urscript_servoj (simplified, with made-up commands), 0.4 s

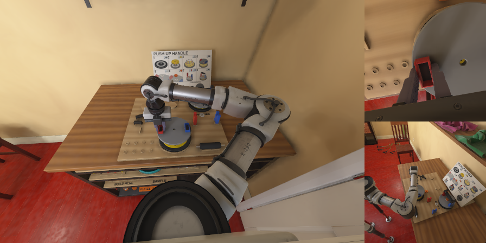R joints 53 98 -83 126 -79 91 -107, 618 72 108, 0 0 -100, 0 -100 0, 23. Torso joints 602. Base. Head -4 49. Camera 248 -6 571, 66 -5 -75, -7 -100 0
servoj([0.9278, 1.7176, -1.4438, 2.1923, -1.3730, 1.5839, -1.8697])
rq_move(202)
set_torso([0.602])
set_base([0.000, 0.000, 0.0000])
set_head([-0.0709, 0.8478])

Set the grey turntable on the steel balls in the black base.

servoj([0.9212, 1.7110, -1.4679, 2.1946, -1.3938, 1.5762, -1.8647])
rq_move(254)
set_base([0.000, 0.000, 0.0001])
